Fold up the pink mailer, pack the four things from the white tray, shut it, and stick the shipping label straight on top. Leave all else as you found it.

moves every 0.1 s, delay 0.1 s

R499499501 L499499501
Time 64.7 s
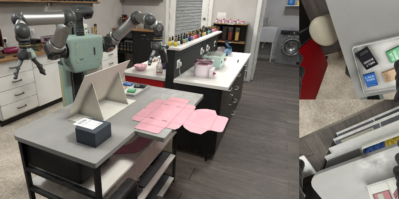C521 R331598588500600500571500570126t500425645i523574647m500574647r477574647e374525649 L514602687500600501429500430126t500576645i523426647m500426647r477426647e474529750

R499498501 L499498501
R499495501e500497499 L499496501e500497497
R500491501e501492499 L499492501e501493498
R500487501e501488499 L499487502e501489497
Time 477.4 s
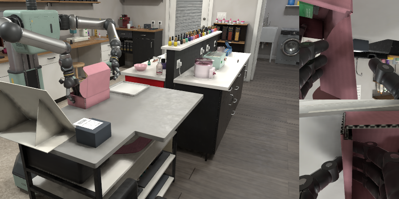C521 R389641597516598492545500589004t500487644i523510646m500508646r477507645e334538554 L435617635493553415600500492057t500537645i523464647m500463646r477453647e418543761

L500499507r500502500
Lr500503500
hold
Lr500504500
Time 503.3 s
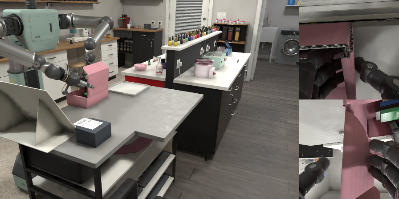C521 R411615589557552563426500567056t500463645i523536647m500536646r477539647e300542540 L409645648512599492556500583004t500514644i523489647m500493645r477496644e422538715

Rr500498501
R502500502499499500500r500497500
R508501504499495500500
R514501505500491501500r500497500
R517501506500489501500r500497500
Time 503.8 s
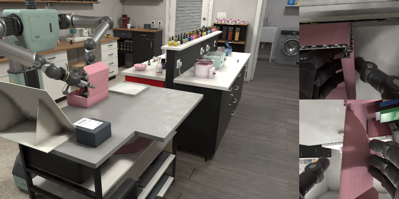C521 R413615589554553566423500563056t500463645i523536647m500536646r477538647e305541541 L409645648512599492556500583004t500514644i523489647m500493645r477496644e422538715

R516501505499490500500r500497500
R509501504
R503500502500498500500r500497500
R500500501500500500500
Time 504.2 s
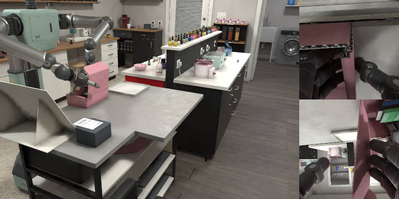C521 R418615591546553571416500554056t500463645i523536647m500536646r477536647e313541543 L409645648512599492556500583004t500514644i523489647m500493645r477496644e422538715

hold
hold
R502501501501499502500t500502500i500498500m500499500
R503502502502498503500t500505500i500495500m500495500r500499500
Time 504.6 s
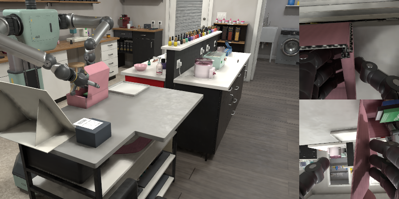C521 R418615591545553572416500554056t500463645i523536647m500536646r477536647e314541544 L409645648512599492556500583004t500514644i523489647m500493645r477496644e422538715

R503502502502497504500
R502502502502497504500t500505500i500495500m500495500
R502501502501498503500t500505500i500495500m500501500
Rt500505500i500495500m500501500
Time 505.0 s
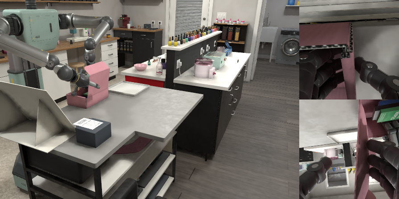C521 R418616591539553575414493550048t500467645i523531647m500533646r477536647e318542545 L409645648512599492556500583004t500514644i523489647m500493645r477496644e422538715

Rt500505500i500499500
Rt500506500i500501500
Rt500506500
Rt500506500
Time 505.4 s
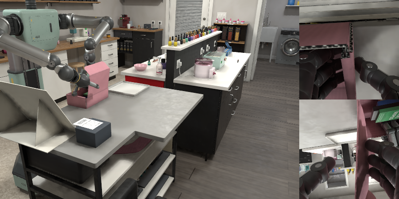C521 R418616592539553575414493550043t500473645i523531647m500534646r477536647e318542545 L409645648512599492556500583004t500514644i523489647m500493645r477496644e422538715

Rt500506500i500499500
R500500501t500506500i500499500
Rt500506500
Rt500506500
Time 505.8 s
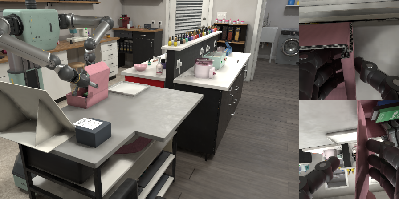C521 R418616592539553575413493550037t500479645i523531647m500534646r477536647e318542545 L409645648512599492556500583004t500514644i523489647m500493645r477496644e422538715

Rt500506500
Rt500506500
Rt500506500
Rt500506500
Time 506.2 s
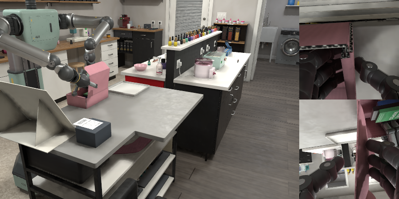C521 R418616592539553575413493550031t500485645i523531647m500534646r477536647e318542545 L409645648512599492556500583004t500514644i523489647m500493645r477496644e422538715

Rt500506500
Rt500506500
Rt500501499
Rt500505497i500496499m500496500r500496499
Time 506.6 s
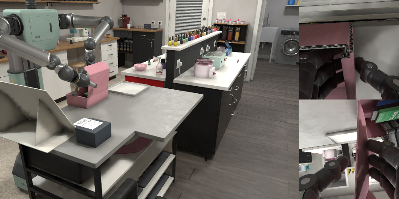C521 R418616592539553575414493550025t500492645i523531647m500534646r477536647e318542545 L409645648512599492556500583004t500514644i523489647m500493645r477496644e422538715

Rt500511493i500492498m500492499r500492498
Rt500518490i500488497m500488498r500487498
Rt500516491i500489498r500489498
Rt500512494i500489498m500491498r500491499
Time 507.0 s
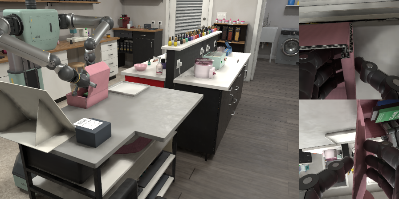C521 R418616592539553575414493550007t500502639i523525645m500527646r477528645e318542545 L409645648512599492556500583004t500514644i523489647m500493645r477496644e422538715

Ri500489498m500492498r500493499
Rt500509496
Ri500488497m500492498r500492498
Rt500510495m500492498
Rm500491498
Ri500488497r500492498
Rt500507496i500491498m500494499r500494499
Rt500502499i500497500m500498500r500498500
Rt500499500i500501500m500501500r500501500
hold
Rt500499500m500501500r500501500
Rt500499500i500501500r500501500
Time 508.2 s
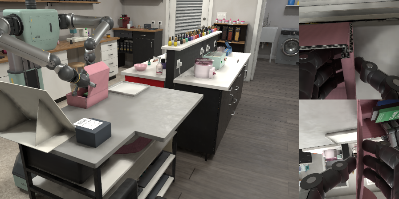C521 R418616592539553575414493550008t500502640i523526646m500527646r477528646e318542545 L409645648512599492556500583004t500514644i523489647m500493645r477496644e422538715

Rt500496500i500503500m500503500r500503500
Rt500487502i500508500m500508500r500508500
Rt500478503i500512500m500514500r500513500
Rt500474504i500512500m500516500r500517500
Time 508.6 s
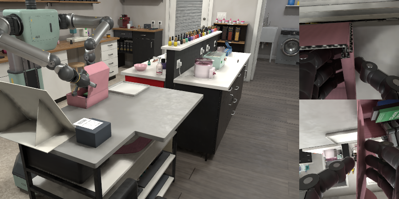C521 R418616592539553575414493550024t500493642i523533646m500534646r477535646e318542545 L409645648512599492556500583004t500514644i523489647m500493645r477496644e422538715

Rt500473503i500511500m500513500r500519499
Rt500480502i500506500m500506500r500515499
Rt500486501m500501500r500510499
Ri500499500m500498500r500501500
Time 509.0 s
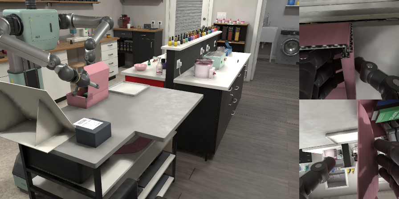C521 R418616592539553575414493550060t500468645i523542646m500546646r477554645e318542545 L409645648512599492556500583004t500514644i523489647m500493645r477496644e422538715

Rr500493501
Ri500497500r500490501
Ri500497500r500491501
Ri500497500m500498501r500493501
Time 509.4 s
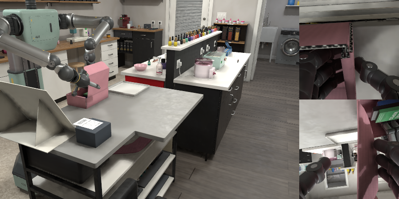C521 R418616592539553575413493550062t500464645i523540647m500544646r477548646e318542545 L409645648512599492556500583004t500514644i523489647m500493645r477496644e422538715

Ri500497500r500493501
Ri500497500m500499500r500494500
Ri500497500m500499500r500494500
Ri500497500m500498500
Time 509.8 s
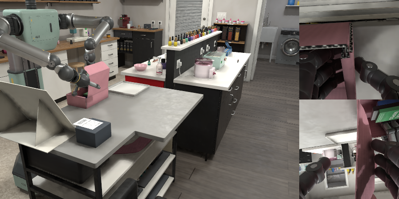C521 R418616592539553575414493550061t500464645i523537647m500543647r477544647e318542545 L409645648512599492556500583004t500514644i523489647m500493645r477496644e422538715

Ri500497500m500498500
Rm500497500
Rm500497500
Rm500496500
hold
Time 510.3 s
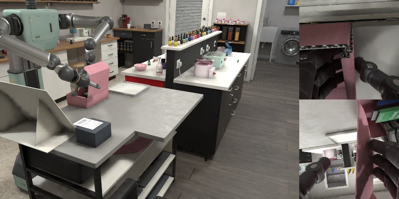C521 R418616592539553575414493550057t500464645i523535647m500539647r477543647e318542545 L409645648512599492556500583004t500514644i523489647m500493645r477496644e422538715

Rm500496500
Rm500497500
hold
Rm500497500r500499500
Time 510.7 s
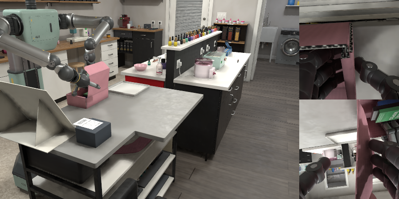C521 R418616592539553575414493550056t500464645i523535647m500537647r477542647e318542545 L409645648512599492556500583004t500514644i523489647m500493645r477496644e422538715

hold
Rr500500499
R499500500500502499500r500501500
R495498498498507498500m500497499r500502500
R491497496497512496500
R488496495498514496500m500497499r500501500
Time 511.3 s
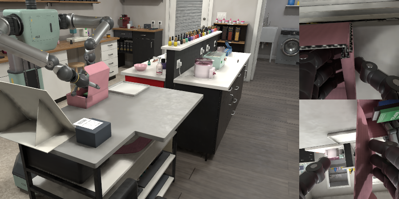C521 R417616591545553571417496556055t500464645i523534647m500536647r477543647e311542543 L409645648512599492556500583004t500514644i523489647m500493645r477496644e422538715

R487497495498513497500r500499500
R488497495499512498500m500499500r500498500
R487498494500511500500r500497500
R488499493500511500500
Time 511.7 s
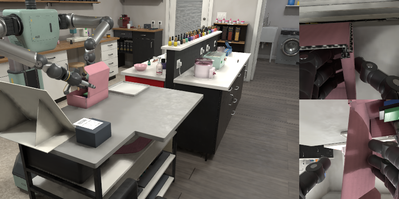C521 R411615587561553559431500572053t500464645i523534647m500534646r477543647e297543540 L409645648512599492556500583004t500514644i523489647m500493645r477496644e422538715

R489499492500511500500
R490500492500510500500r500497500
R492499493500508500500
R494499493500507500500
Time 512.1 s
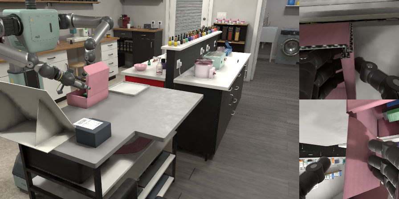C521 R407615584569553550441500581053t500464645i523534647m500534646r477541647e288543539 L409645648512599492556500583004t500514644i523489647m500493645r477496644e422538715

R494500493500507500500
R495500493500508500500r500500499
R496500491500509500500r500501500e492498500
R497500488500509500500
